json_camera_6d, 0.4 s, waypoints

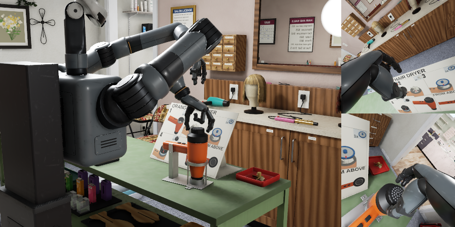R 109 56 1482, 0 98 18, 97 5 -26, 65, tips 17 5 123, 27 86 125, 6 88 124, -13 42 60. L 122 -145 1666, 0 98 18, -49 15 -86, 23, tips 17 -19 123, 26 -74 125, 6 -44 75, -13 -40 67. Base. Camera 1373, 0 -98 -18
{"right": {"position": [0.109, 0.056, 1.482], "rotation": [0.261, -0.172, 0.950, 0.965, 0.047, -0.257], "gripper": 0.065, "thumb": [0.017, 0.005, 0.123], "index": [0.027, 0.086, 0.125], "middle": [0.006, 0.088, 0.124], "ring": [-0.013, 0.042, 0.060]}, "left": {"position": [0.122, -0.145, 1.666], "rotation": [0.870, 0.088, -0.486, -0.494, 0.154, -0.856], "gripper": 0.023, "thumb": [0.017, -0.019, 0.123], "index": [0.026, -0.074, 0.125], "middle": [0.006, -0.044, 0.075], "ring": [-0.013, -0.040, 0.067]}, "base": [0.000, 0.000, 0.000]}

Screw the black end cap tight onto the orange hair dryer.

{"right": {"position": [0.111, 0.056, 1.480], "rotation": [-0.585, -0.144, 0.798, 0.811, -0.108, 0.575], "gripper": 0.064, "thumb": [0.017, 0.006, 0.123], "index": [0.028, 0.086, 0.125], "middle": [0.006, 0.087, 0.124], "ring": [-0.013, 0.041, 0.065]}, "left": {"position": [0.123, -0.145, 1.666], "rotation": [0.870, 0.089, -0.485, -0.493, 0.155, -0.856], "gripper": 0.024, "thumb": [0.016, -0.019, 0.124], "index": [0.026, -0.074, 0.125], "middle": [0.006, -0.044, 0.075], "ring": [-0.013, -0.040, 0.066]}, "base": [0.000, 0.000, 0.000]}
